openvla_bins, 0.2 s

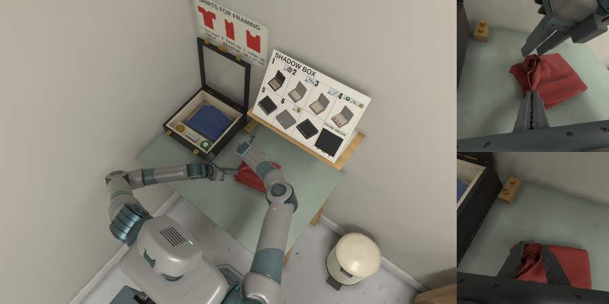R 133 15 1706, 21 7 98, 90 39 -22, 41. L 35 101 1695, 75 6 66, 59 39 -70, 3. Base. Camera 1565, -9 -49 -87

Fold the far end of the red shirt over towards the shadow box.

128 123 116 128 128 128 82 128 128 128 128 128 128 5 128 128 128
